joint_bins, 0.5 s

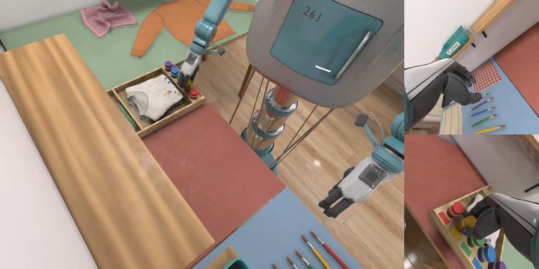R joints -53 23 6 103 21 -11 3, 125 -363 81, 3 -1 -100, 100 -2 3, 25, tips 15 26 124, 21 66 125, 4 66 125. L joints 27 56 -47 131 24 -71 53, 402 216 334, 8 -1 -100, -98 17 -8, 28, tips 15 -25 124, 21 -68 125, 4 -69 125. Torso joints 515. Base. Camera 740 12 866, -48 -21 -85, -55 83 11

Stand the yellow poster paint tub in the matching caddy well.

134 128 124 117 128 134 127 27 128 128 128 128 128 128 128 128 128 128 128 128 128 128 128 128 74 128 128 128 128 128 128 128 128 128 128 128 128 128
